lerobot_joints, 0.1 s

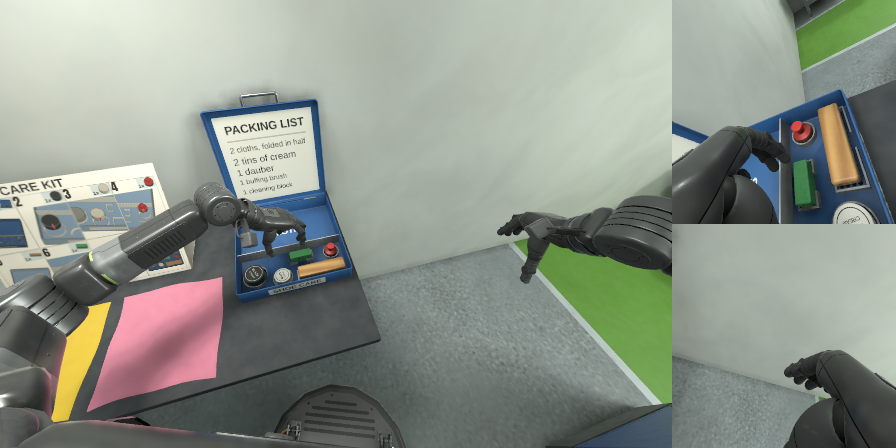R joints 115 82 -123 126 -122 56 -125, 410 -341 194, 0 0 -100, 100 0 0, 96, tips 15 -12 123, 21 106 124, 4 106 125, -13 107 122, -28 104 102. L joints 44 50 -52 104 70 -59 -8, 456 171 96, -3 -3 -100, -63 77 -1, 67, tips 14 -6 125, 24 -88 126, 6 -87 125, -10 -40 66, -22 -39 59. Torso joints 342. Base. Head 5 48. Camera 75 6 631, 66 6 -75, 9 -100 0
{"right_j1.pos": 115.5, "right_j2.pos": 82.1, "right_j3.pos": -123.4, "right_j4.pos": 126.0, "right_j5.pos": -122.2, "right_j6.pos": 55.9, "right_j7.pos": -125.5, "right_grip.pos": 100, "right_thumb_x.pos": 15.0, "right_thumb_y.pos": -12.0, "right_thumb_z.pos": 123.1, "right_index_x.pos": 21.1, "right_index_y.pos": 105.6, "right_index_z.pos": 124.2, "right_middle_x.pos": 3.9, "right_middle_y.pos": 106.3, "right_middle_z.pos": 125.3, "right_ring_x.pos": -12.5, "right_ring_y.pos": 106.7, "right_ring_z.pos": 121.6, "right_little_x.pos": -28.1, "right_little_y.pos": 104.4, "right_little_z.pos": 102.2, "left_j1.pos": 44.0, "left_j2.pos": 49.8, "left_j3.pos": -52.2, "left_j4.pos": 104.5, "left_j5.pos": 69.9, "left_j6.pos": -59.0, "left_j7.pos": -8.1, "left_grip.pos": 69, "left_thumb_x.pos": 14.4, "left_thumb_y.pos": -6.3, "left_thumb_z.pos": 124.5, "left_index_x.pos": 23.9, "left_index_y.pos": -88.3, "left_index_z.pos": 125.5, "left_middle_x.pos": 6.1, "left_middle_y.pos": -87.4, "left_middle_z.pos": 125.0, "left_ring_x.pos": -9.6, "left_ring_y.pos": -39.8, "left_ring_z.pos": 65.7, "left_little_x.pos": -21.6, "left_little_y.pos": -39.1, "left_little_z.pos": 59.4, "t1.pos": 341.6, "forward.pos": 0.0, "left.pos": 0.0, "turn_left.pos": 0.0, "pan.pos": 4.9, "tilt.pos": 48.0}

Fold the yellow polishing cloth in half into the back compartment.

{"right_j1.pos": 115.5, "right_j2.pos": 82.1, "right_j3.pos": -123.4, "right_j4.pos": 126.0, "right_j5.pos": -122.2, "right_j6.pos": 55.9, "right_j7.pos": -125.5, "right_grip.pos": 100, "right_thumb_x.pos": 14.9, "right_thumb_y.pos": -12.0, "right_thumb_z.pos": 123.1, "right_index_x.pos": 21.1, "right_index_y.pos": 105.6, "right_index_z.pos": 124.3, "right_middle_x.pos": 3.9, "right_middle_y.pos": 106.3, "right_middle_z.pos": 125.3, "right_ring_x.pos": -12.6, "right_ring_y.pos": 106.7, "right_ring_z.pos": 121.6, "right_little_x.pos": -28.2, "right_little_y.pos": 104.3, "right_little_z.pos": 102.2, "left_j1.pos": 42.9, "left_j2.pos": 51.4, "left_j3.pos": -51.4, "left_j4.pos": 106.8, "left_j5.pos": 67.3, "left_j6.pos": -58.5, "left_j7.pos": -2.4, "left_grip.pos": 70, "left_thumb_x.pos": 14.5, "left_thumb_y.pos": -6.7, "left_thumb_z.pos": 124.5, "left_index_x.pos": 23.8, "left_index_y.pos": -88.3, "left_index_z.pos": 125.5, "left_middle_x.pos": 6.1, "left_middle_y.pos": -87.5, "left_middle_z.pos": 124.9, "left_ring_x.pos": -9.6, "left_ring_y.pos": -39.8, "left_ring_z.pos": 65.8, "left_little_x.pos": -20.6, "left_little_y.pos": -38.6, "left_little_z.pos": 58.6, "t1.pos": 341.6, "forward.pos": -0.1, "left.pos": -0.2, "turn_left.pos": 0.0, "pan.pos": 5.0, "tilt.pos": 47.9}
